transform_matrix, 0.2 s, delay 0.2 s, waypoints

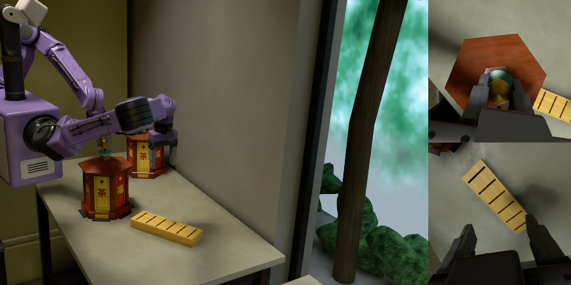R 460 -259 265, 0 1 -100, 99 -17 0, 70. L 366 -6 286, 33 21 -92, 55 -84 0, 30. Base. Camera -452 -1529 885, 64 70 -32, 75 -66 5
right matrix: 0.173 0.985 0.002 0.460 0.985 -0.173 0.007 -0.259 0.007 0.001 -1.000 0.265; gripper: 0.070
left matrix: 0.768 0.547 0.332 0.366 0.504 -0.837 0.213 -0.006 0.394 0.004 -0.919 0.286; gripper: 0.030
base: 0.000 0.000 0.000

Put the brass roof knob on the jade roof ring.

right matrix: 0.172 0.985 0.003 0.460 0.985 -0.172 0.003 -0.258 0.003 0.002 -1.000 0.265
left matrix: 0.768 0.546 0.333 0.368 0.504 -0.837 0.212 -0.007 0.395 0.005 -0.919 0.275; gripper: 0.026
base: 0.000 0.000 -0.001
